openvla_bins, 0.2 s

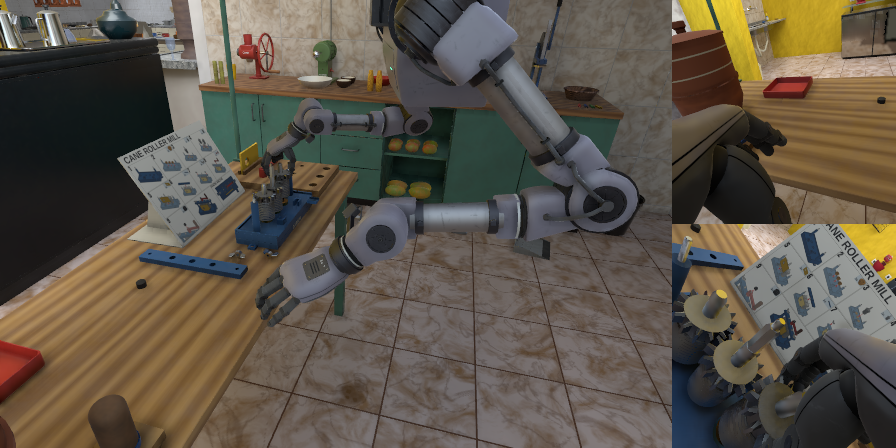R -183 -167 1335, -3 81 58, -99 6 -13, 48, tips 15 15 124, 23 79 125, 5 78 125, -12 43 56, -28 39 51. L -78 128 744, -26 62 74, 92 -8 38, 96, tips 15 12 123, 26 -105 124, 5 -106 125, -16 -106 122, -40 -102 103. Base. Camera 645, 1 -88 -48

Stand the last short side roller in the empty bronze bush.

128 131 130 128 128 128 89 128 128 128 128 128 128 128 128 128 128 128 128 128 128 128 128 128 128 128 128 128 255 128 128 128 128 128 128 128 128 128 128 128 128 128 128 128 128 128 128
